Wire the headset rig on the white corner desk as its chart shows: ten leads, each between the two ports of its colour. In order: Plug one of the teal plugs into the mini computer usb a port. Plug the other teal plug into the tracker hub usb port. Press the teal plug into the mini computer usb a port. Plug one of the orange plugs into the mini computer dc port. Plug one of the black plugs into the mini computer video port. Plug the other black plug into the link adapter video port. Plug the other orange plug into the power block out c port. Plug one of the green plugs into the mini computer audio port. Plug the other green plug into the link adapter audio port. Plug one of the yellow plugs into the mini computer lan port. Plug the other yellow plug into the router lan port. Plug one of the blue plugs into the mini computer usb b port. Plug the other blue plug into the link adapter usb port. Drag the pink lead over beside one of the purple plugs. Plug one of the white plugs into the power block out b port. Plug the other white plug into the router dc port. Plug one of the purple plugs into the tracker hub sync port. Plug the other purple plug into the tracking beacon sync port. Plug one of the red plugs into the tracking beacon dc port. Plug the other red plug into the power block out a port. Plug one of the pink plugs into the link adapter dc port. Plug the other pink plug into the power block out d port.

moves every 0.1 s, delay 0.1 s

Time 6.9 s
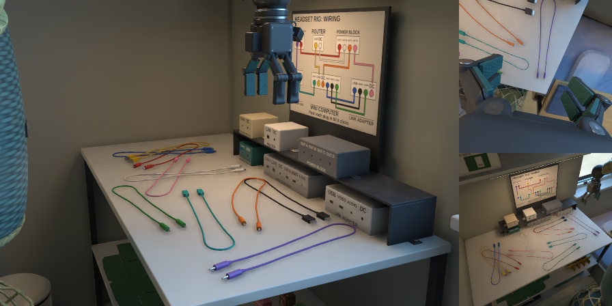C515 R520536491500600500541500409112e472419398

hold
R499503500
R500509500e500509500
R500517500e500518500
R500524500e500522501
R500525501e501522502
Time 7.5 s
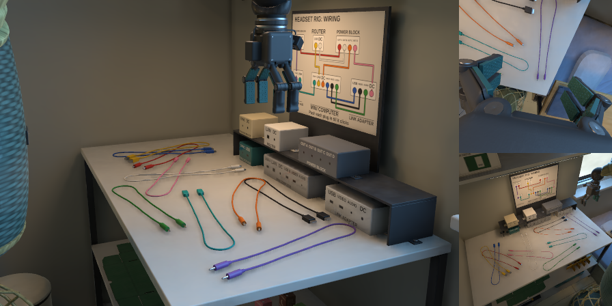C515 R520543491500600500541500409112e472425398

R499524501e501522501
R499521501e500521500
R500520500e500521500
R500516500e499520498
R500509500e498515497
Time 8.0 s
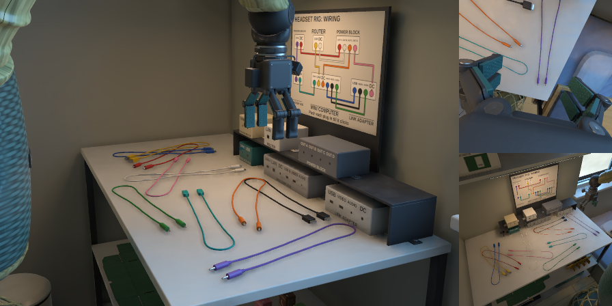C515 R520555491500600500541500409112e473437398

hold
hold
hold
hold
hold
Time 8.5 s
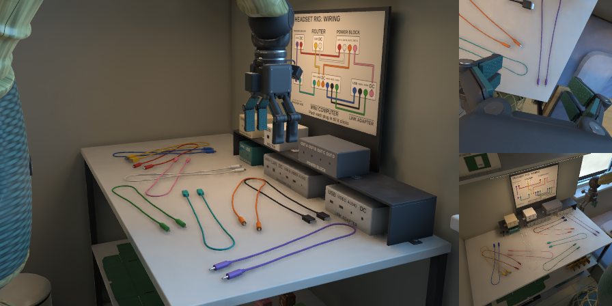C515 R520555491500600500541500409112e472438398

B500500507
B500500523
R500500502 B500500540
R500500504 B500500552
R499500503 B500500554
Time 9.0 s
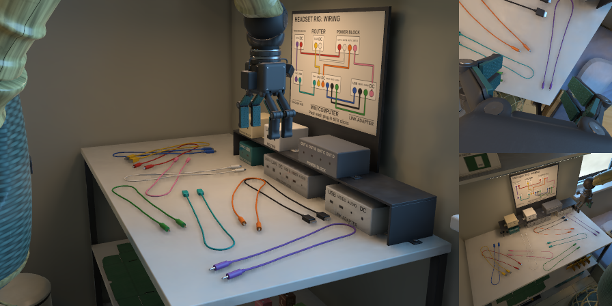C515 R516555508500600500550500413112e478438411

B500500548
B500500533
R500500498 B500500515
R500500497
hold
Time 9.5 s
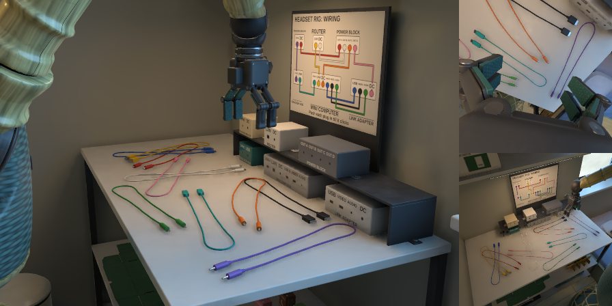C515 R511555524500600500559500419112e483438424

hold
hold
R494508509500494500460
R487516518501487499460
R482525528501480499460
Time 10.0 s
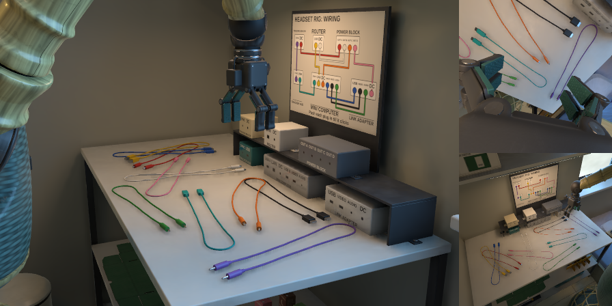C515 R508559528500600500566500425092e484439427

R478529534501476499474e516515531
R475533537502474499500e518518535
R475534537502473499500e517519537
R474534538502472499500e516521538
R474534539503472499500e515523538
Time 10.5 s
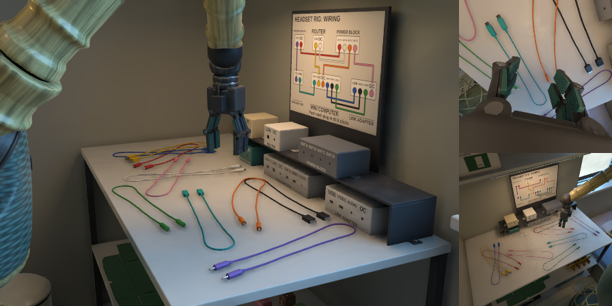C515 R495576546502600503593500464066e493449447

R474534538503472500500e514525538
R474534537503472500500e514527538
R476534535503474500500e513529536
R480532531503476500500e511528532
R486527521502481500500e510524522
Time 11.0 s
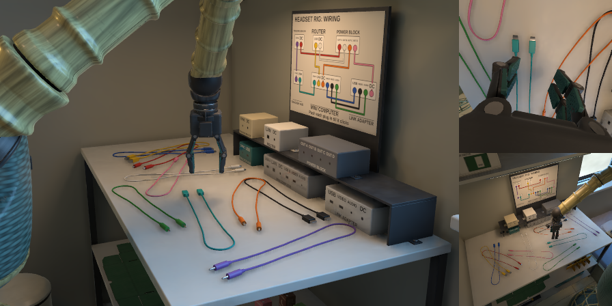C515 R482594565499600507599500513066e499463468

R491521512502486500500
R497511505502492500500
hold
R500500500
R499500500
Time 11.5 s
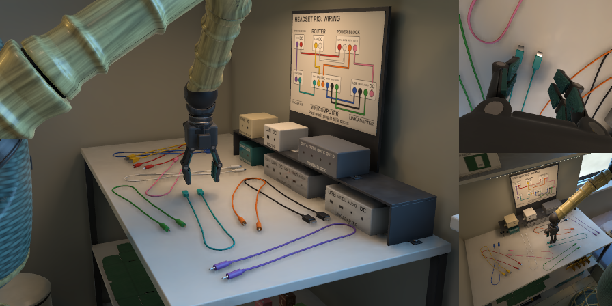C515 R480600568498600508597500526066e501468472

R500502499500500500462
R501510496
R502519493500501500500
R501522494
R500519498
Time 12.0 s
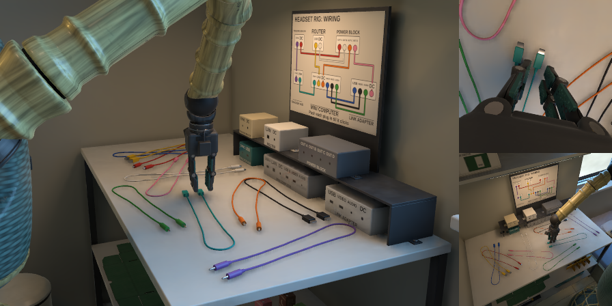C515 R480607566498600508597500525028e502470473

R500513500
R500508500
R500504499
hold
hold
R500503499500500500490
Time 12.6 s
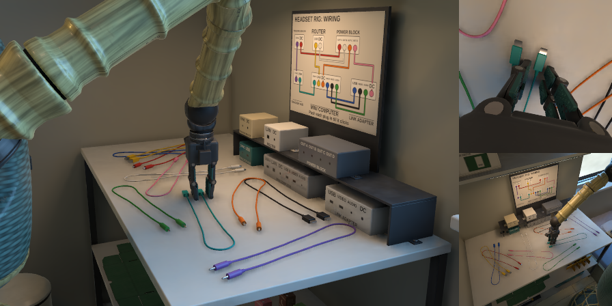C515 R480610566498600508597500525028e502472475

R500503499500500500490
R500503499500500500490
R501503500500500500481
Re503504499
hold
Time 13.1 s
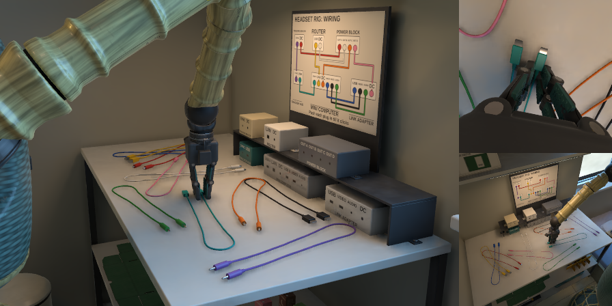C515 R480610566498600508597500525015e502472475

R500496501
R500485501
R500473501500503500500
R500465502500508500500e493482487
R507471510500519500500e489483498
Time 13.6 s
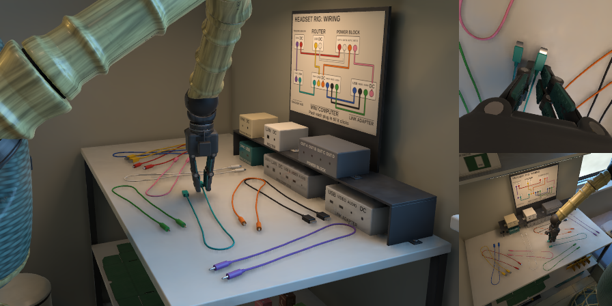C515 R480600567498600508598500520015e500467471

R517484524499531500500e484488517
R524495535499539500500e481495532
R527499539499542500500e479499538
R528500540500543499500e479502539
R528500540500543499500
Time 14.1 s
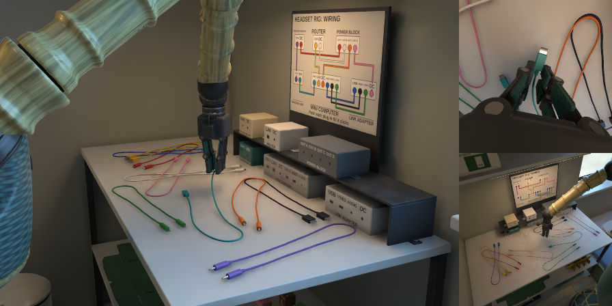C515 R492596584503600506588500452015e491465486

R527502539500540499500
R526503538501538499500
R523507531501531499500
R519513522500520499500e497520523
R517516514501510500500e504521514
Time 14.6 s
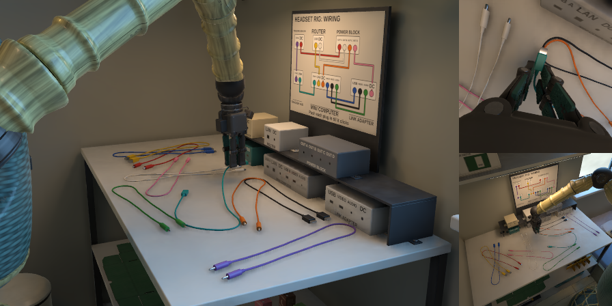C515 R505600602506600502544499410015e483473504

R517513509501504500500e505517508
R513506505e505511504
R506502502
hold
hold
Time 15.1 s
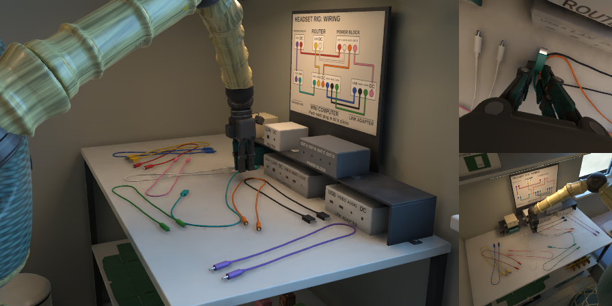C515 R510604605506600503541500409015e485478507

R501499499
hold
hold
hold
R506500504
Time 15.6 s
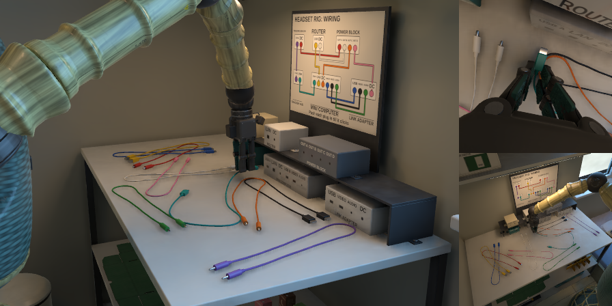C515 R511603604506600503541500409015e485478506

R512500508
R514500508
R511501506
R509500504
R507499504
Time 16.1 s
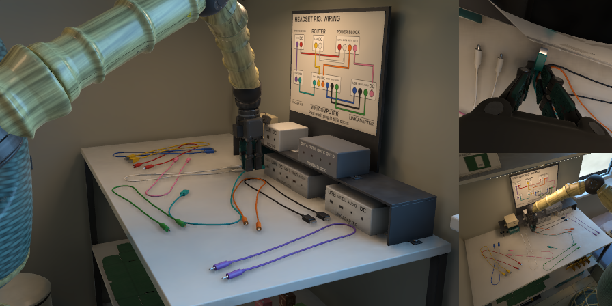C515 R517603608506600503541500409015e487482508

R507500504
R508499504
hold
R505500503
hold
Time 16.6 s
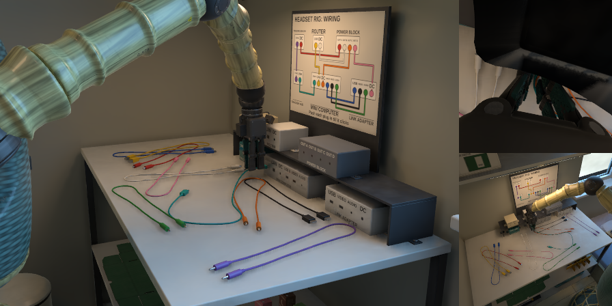C515 R518603609505600502540500408015e488484509

R505500502
hold
R502500501
R499500500
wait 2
R499499500
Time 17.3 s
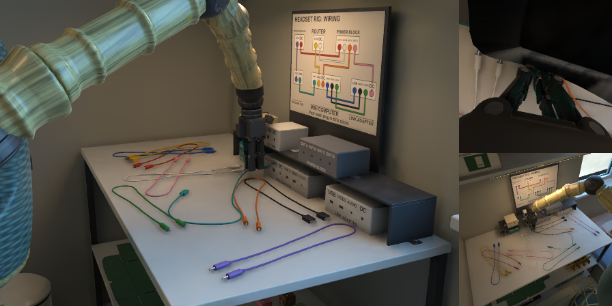C515 R518604608506600503541500409015e487483508

hold
R498499501
R497498501
hold
hold
R497498500500499500510
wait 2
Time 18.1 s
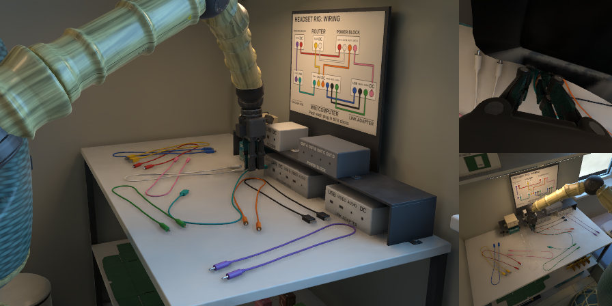C515 R517603609506600502541500409025e487483509

hold
R499495498
R495486496500499500500e500490492
R486482490500496500540e499482487
R476488482500490500540e498477484
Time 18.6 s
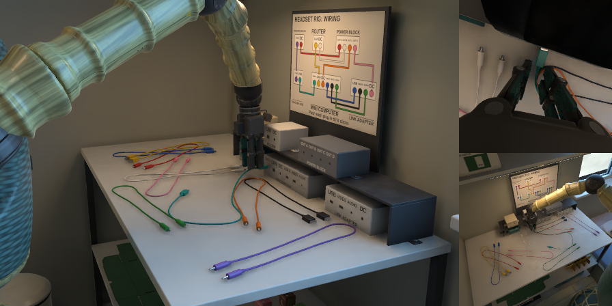C515 R516599607506600503542500409025e486478505

R467495475500486500536e497474481
R462497471500483500500e497474479
R460498469500482500500e497475478
R459498469500481500500e497477479
R460498468500481500500e497479479
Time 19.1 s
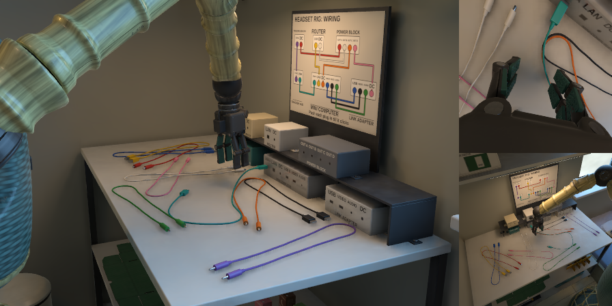C515 R497597593506600505566500425066e484464494

R460498468499481500500e497481480
R460498468499481500500e497482481
R460499468500481501500
R461501470500481501500
R465502473500482501500
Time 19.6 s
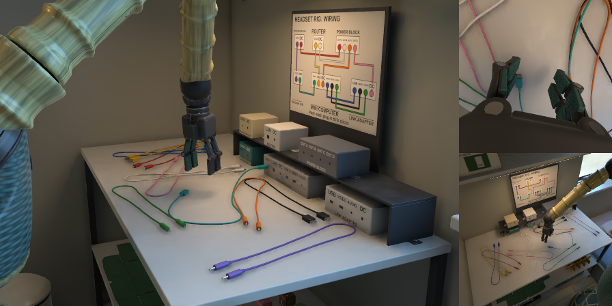C515 R476596575504600508588500453066e481454485

R472505479499485500500e500496493
R481509486499489500500e503501497
R490509493500493501500e504504500
R496505497500496501500
hold
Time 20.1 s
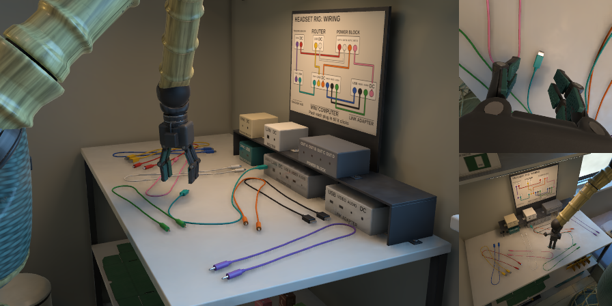C515 R465599567502600509597500474066e482453483

R499499500
hold
R500505500500502500462
R501516497500505500500
R500522496500505500500
